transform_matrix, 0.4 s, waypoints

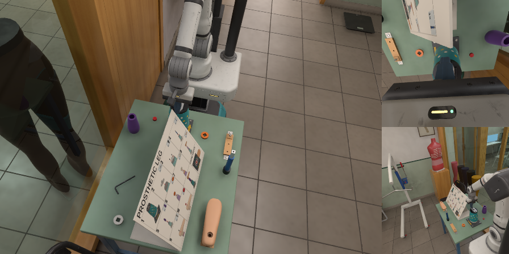R 423 -19 200, 4 -1 -100, -2 -100 1, 0. Base. Camera 1109 108 1105, -56 -5 -82, -19 98 6
matrix: 0.999 -0.019 0.039 0.423 -0.018 -1.000 -0.007 -0.019 0.039 0.006 -0.999 0.200; gripper: 0.000
base: 0.000 0.000 0.000

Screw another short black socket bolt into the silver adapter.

matrix: 1.000 -0.019 0.001 0.425 -0.019 -1.000 -0.005 -0.020 0.002 0.005 -1.000 0.200; gripper: 0.015
